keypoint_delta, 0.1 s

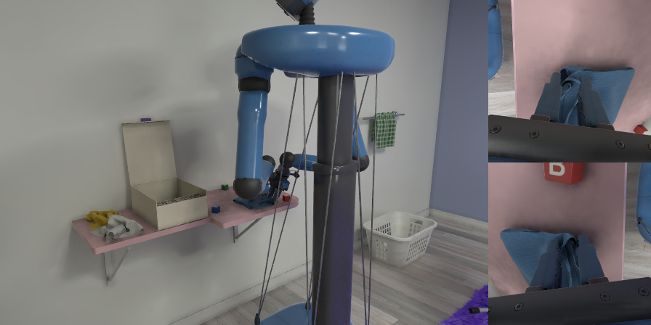R 133 518 1622, -27 90 35, 54 44 -71, 24. L 34 518 1546, -27 90 35, -54 -44 71, 25. Base. Camera 556, 0 21 98, 100 1 0

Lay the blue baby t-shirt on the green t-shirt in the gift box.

R500498500507507490509502489 L501498499507507492508502491 B500500500
